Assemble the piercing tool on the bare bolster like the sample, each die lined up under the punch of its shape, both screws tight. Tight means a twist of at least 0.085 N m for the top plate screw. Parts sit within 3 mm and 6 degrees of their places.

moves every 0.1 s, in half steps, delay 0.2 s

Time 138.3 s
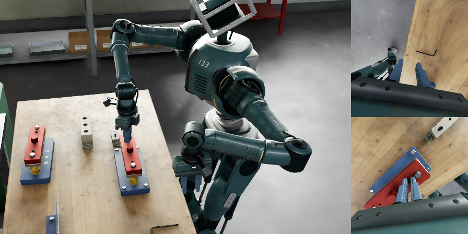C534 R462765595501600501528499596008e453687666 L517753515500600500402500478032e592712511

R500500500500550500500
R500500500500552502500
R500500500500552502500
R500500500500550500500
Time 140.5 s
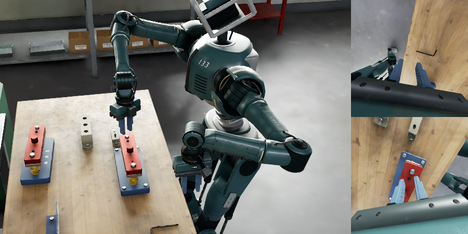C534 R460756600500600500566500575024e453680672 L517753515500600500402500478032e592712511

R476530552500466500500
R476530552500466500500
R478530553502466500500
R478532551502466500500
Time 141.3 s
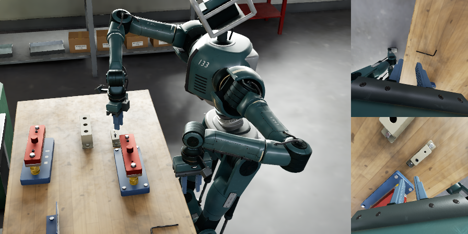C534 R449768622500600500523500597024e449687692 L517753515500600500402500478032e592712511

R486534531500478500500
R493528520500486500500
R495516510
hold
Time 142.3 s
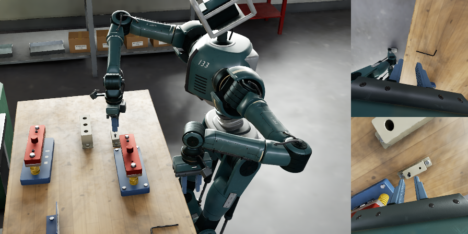C534 R446776629500600500505500600024e449691698 L517753515500600500402500478032e592712511

R496534500
R498528500
R500518500
hold
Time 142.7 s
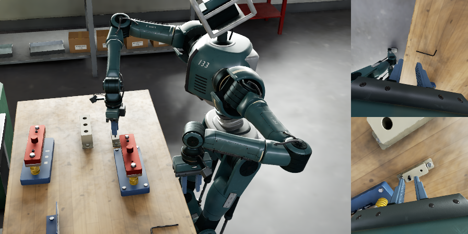C534 R445782629500600500505500600024e448695697 L517753515500600500402500478032e592712511

R500502500
hold
R500500500500500500476
R500500500
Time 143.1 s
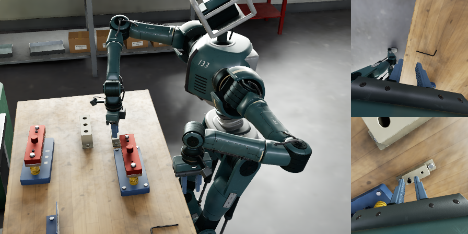C534 R445783629500600500505500600024e448695696 L517753515500600500402500478032e592712511

hold
hold
hold
hold
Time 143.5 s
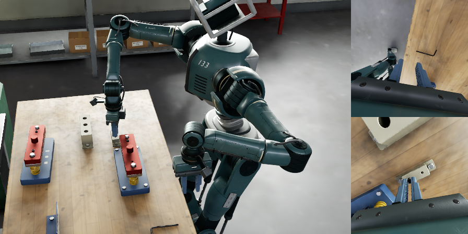C534 R445783629500600500505500600009e448695696 L517753515500600500402500478032e592712511

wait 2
R500492500
R500482500
R500466500
R500452500
R500442496500498500500
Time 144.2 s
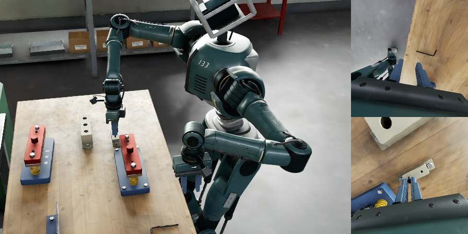C534 R445780629500600500505500600009e448693697 L517753515500600500402500478032e592712511

R503436490500492500500
R505430480500482500500
R510428471500474500500
R513442461502468500500
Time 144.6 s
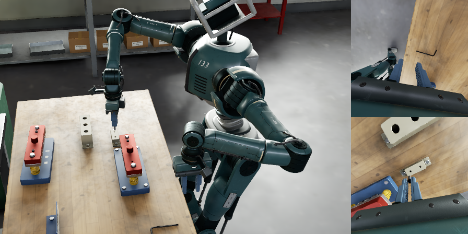C534 R446766627500600500499500600009e450687698 L517753515500600500402500478032e592712511

R513458455502464500500
R516476453500462498500
R516484453498462500500
R515490455500464500500
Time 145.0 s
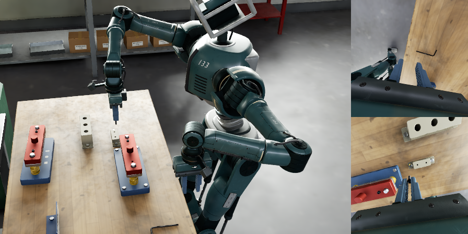C534 R449756618500600500474500596009e450684691 L517753515500600500402500478032e592712511

R515488455500464500500e503494456
R515490455500462500500
R516488453498462500500
R516488453500462500500
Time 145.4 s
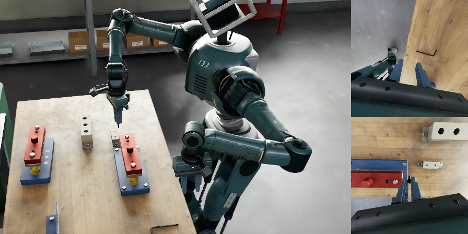C534 R453754609500600500449500586009e451683682 L517753515500600500402500478032e592712511

R515488455500462500500
R515488455500462500500
R515488455500462500500
R516488453500464500500
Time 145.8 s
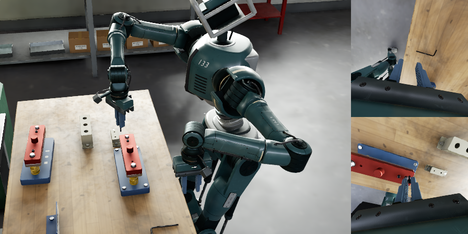C534 R456752599500600500427500568009e452684673 L517753515500600500402500478032e592712511

R516490453500464500500
R515490455500462500500
R515488455498462500500
R515488455498462500500
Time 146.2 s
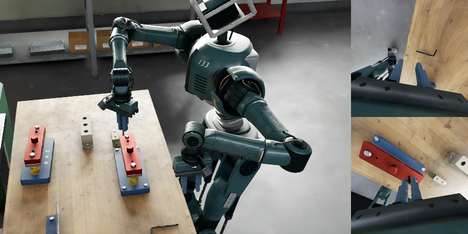C534 R460749589500600501411500546009e455685664 L517753515500600500402500478032e592712511

R515488455500462502500
R518488453500462502500
R518488453500462500500
R515494455500462500500
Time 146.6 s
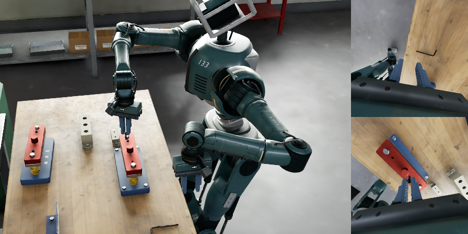C534 R463747580500600500402500520009e458686655 L517753515500600500402500478032e592712511

R515504455500464500500
R515526455500464500500
R515544459500466500500
R510546469500474500500
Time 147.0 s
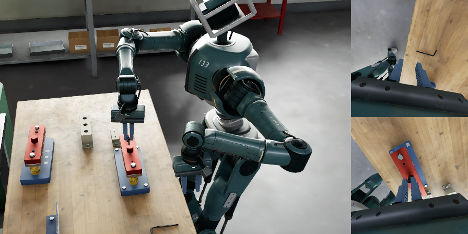C534 R467748570500600500400500493009e463689646 L517753515500600500402500478032e592712511

R505536480500484500500
R503520490500492500500
hold
hold
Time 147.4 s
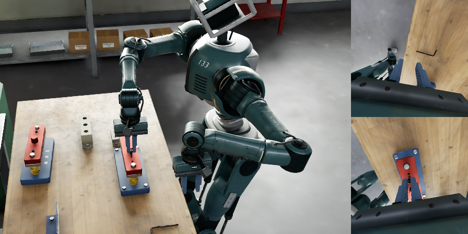C534 R468755566500600500402500479009e466694640 L517753515500600500402500478032e592712511

hold
R500504502
R502508502498500500500
R504512502
R502516502
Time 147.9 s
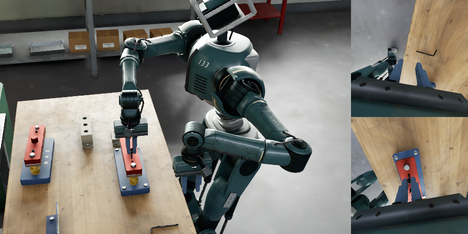C534 R469756566500600500402500479009e466695641 L517753515500600500402500478032e592712511

R502518500
R500520500
R502520500
R500522500
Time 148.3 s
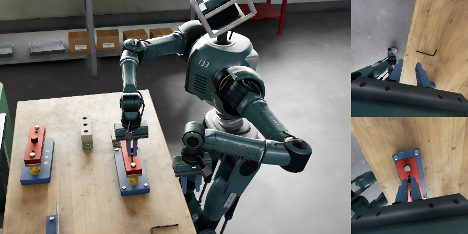C534 R469760566500600500402500479009e465697641 L517753515500600500402500478032e592712511

R500520500
R500518500
R500512500
R500508500
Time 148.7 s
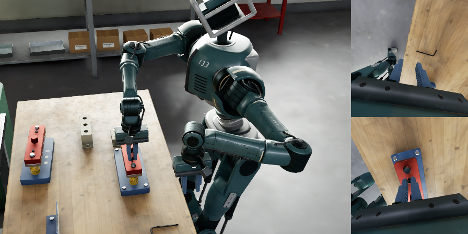C534 R469764566500600500402500479009e465699641 L517753515500600500402500478032e592712511

hold
hold
R500506500502512500500
R500506500502528500500
R500506500502562500500
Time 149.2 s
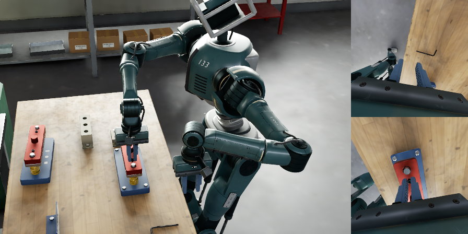C534 R469764566500600499402500480009e466699641 L518753515500600500402500478032e592712511

R500506500500592500500
R500506500500610500500
R500506500500614500500
R498506500500614502500
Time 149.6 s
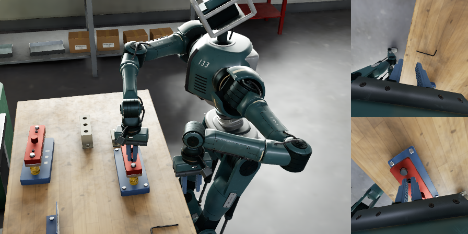C534 R469764566500600500404500529009e466698640 L518753515500600500402500478032e592712511

R498506500500614502500
R498506500500614502500e506486494
R498506500500614500500
R498506500500614502500
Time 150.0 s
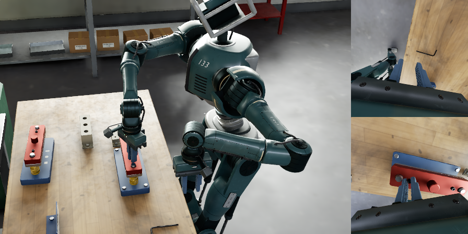C534 R469764566500600500455500589009e467696640 L518753515500600500402500478032e592712511

R498506500500616502500
R498506500500616502500
R498506502500614502500
R498506502500614502500
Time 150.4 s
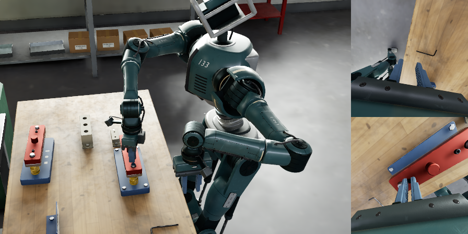C534 R469764566500600501535499594009e468693639 L518753515500600500402500478032e592712511

R498506502500606500500
R498506502500570500500
hold
hold
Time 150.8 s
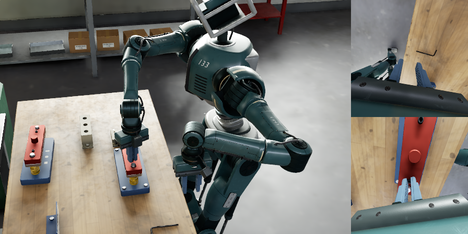C534 R469764566500600500590499544009e469691639 L518753515500600500402500478032e592712511

hold
R498506502502500500510
R498506502502500500506
hold
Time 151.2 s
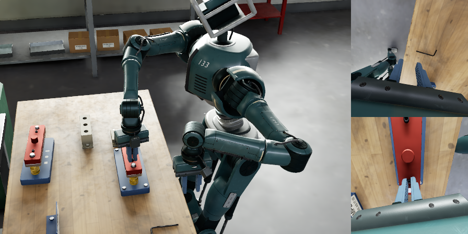C534 R469765566500600501592500539010e469691638 L518753515500600500402500478032e592712511

hold
R502494500500492500500
R502486500500478500500
R500486500500452500500
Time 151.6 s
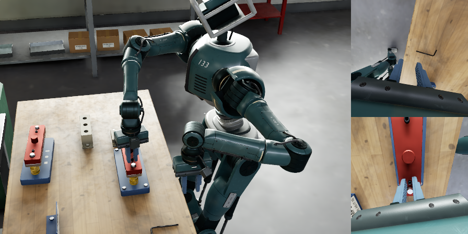C534 R469765566500600501591499541015e469691638 L517753515500600500402500478032e592712511

R498492500500420500500
R498498500500400498500
R500500500500392498500
R500500500500390498500
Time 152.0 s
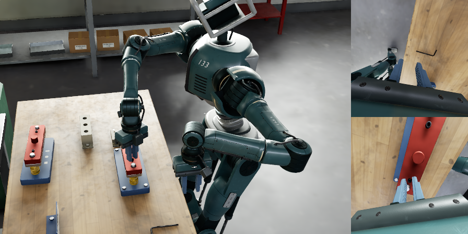C534 R469763566500600501560499580015e468692639 L517753515500600500402500478032e592712511

R502500500500390498500
R500502500500392500500
R500500498500392500500
R500500500502392500500
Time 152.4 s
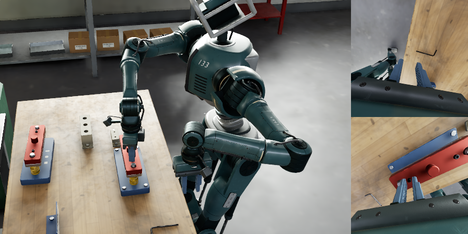C534 R469763566500600500485500599015e467695640 L517753515500600500402500478032e592712511

R500500500502392498500
R500500500500392498500
R498500500500392498500
R500500500500390498500
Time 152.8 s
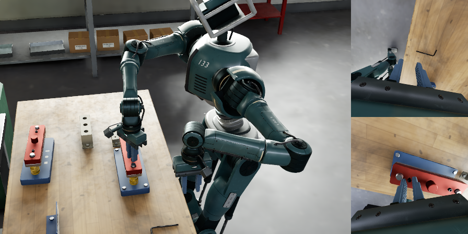C534 R469763566500600501420500560015e466697640 L517753515500600500402500478032e592712511

R500502500500390500500
R500500500500392500500
R500500500500392498500
R500500500502392498500
